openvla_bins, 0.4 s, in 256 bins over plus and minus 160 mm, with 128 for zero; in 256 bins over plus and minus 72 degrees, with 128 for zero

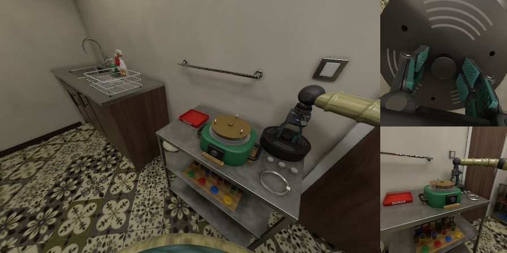R 525 50 687, 0 80 60, -78 -37 50, 60. Camera 529, 0 -80 -60

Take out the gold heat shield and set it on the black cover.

121 84 96 128 128 128 108
